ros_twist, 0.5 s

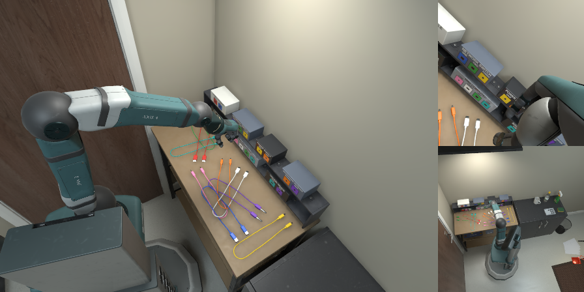R 225 -452 292, 1 -2 -100, 31 -95 2, 17, tips 15 24 124, 15 69 125, 6 43 75. Base. Camera -350 -261 977, 62 -18 -76, -24 -97 3

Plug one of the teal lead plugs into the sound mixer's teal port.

twist: {linear: {x: -0.001, y: -0.001, z: 0.000}, angular: {x: 0.00, y: 0.00, z: 0.00}}
gripper: {position: 0.017}
thumb: {thumb_x: 0.000, thumb_y: 0.000, thumb_z: 0.000}
index: {index_x: 0.000, index_y: 0.000, index_z: 0.000}
middle: {middle_x: 0.000, middle_y: 0.000, middle_z: 0.000}
cmd_vel: {linear: {x: 0.000, y: 0.000}, angular: {z: 0.450}}
